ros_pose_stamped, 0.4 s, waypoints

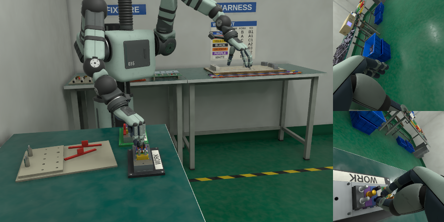R 570 -331 66, 9 2 -100, 98 19 9, 0, tips 13 32 104, 14 48 105, 6 37 59, -8 35 52. L 481 289 235, 0 0 -100, -100 0 0, 81, tips 13 10 103, 18 -89 104, 3 -89 105, -11 -90 102. Base. Camera 1299 -836 416, -73 63 -27, 66 75 -3
right_pose: {position: {x: 0.5703, y: -0.3312, z: 0.0656}, orientation: {x: 0.634, y: 0.772, z: 0.035, w: 0.031}}
right_gripper: {position: 0.0000}
right_thumb: {thumb_x: 0.0130, thumb_y: 0.0320, thumb_z: 0.1044}
right_index: {index_x: 0.0137, index_y: 0.0481, index_z: 0.1053}
right_middle: {middle_x: 0.0056, middle_y: 0.0367, middle_z: 0.0588}
right_ring: {ring_x: -0.0082, ring_y: 0.0346, ring_z: 0.0521}
left_pose: {position: {x: 0.4813, y: 0.2894, z: 0.2355}, orientation: {x: 0.707, y: -0.707, z: -0.001, w: 0.000}}
left_gripper: {position: 0.0806}
left_thumb: {thumb_x: 0.0126, thumb_y: 0.0103, thumb_z: 0.1033}
left_index: {index_x: 0.0177, index_y: -0.0890, index_z: 0.1043}
left_middle: {middle_x: 0.0034, middle_y: -0.0895, middle_z: 0.1053}
left_ring: {ring_x: -0.0105, ring_y: -0.0901, ring_z: 0.1021}
base: {forward: 0.0000, left: 0.0000, turn_left: 0.000}

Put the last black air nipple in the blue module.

right_pose: {position: {x: 0.5718, y: -0.3321, z: 0.0607}, orientation: {x: 0.633, y: 0.772, z: 0.035, w: 0.031}}
right_gripper: {position: 0.0003}
right_thumb: {thumb_x: 0.0134, thumb_y: 0.0322, thumb_z: 0.1045}
right_index: {index_x: 0.0135, index_y: 0.0479, index_z: 0.1052}
right_middle: {middle_x: 0.0056, middle_y: 0.0365, middle_z: 0.0582}
right_ring: {ring_x: -0.0082, ring_y: 0.0346, ring_z: 0.0523}
left_pose: {position: {x: 0.4814, y: 0.2894, z: 0.2354}, orientation: {x: 0.707, y: -0.707, z: 0.000, w: 0.000}}
base: {forward: 0.0001, left: -0.0002, turn_left: 0.000}
